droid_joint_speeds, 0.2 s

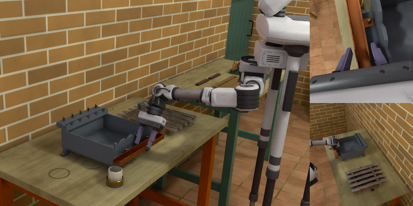R joints -86 96 97 114 121 85 -98, 684 328 101, 23 50 -84, 91 -42 0, 47. Torso joints 628. Base. Camera 492 1777 792, 10 -94 -33, -99 -13 6

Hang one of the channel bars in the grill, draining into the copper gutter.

[-0.03, 0.18, -0.28, 0.01, -0.29, 0.12, 0.15, 0.57, 0.000, 0.000, 0.000, 0.00]
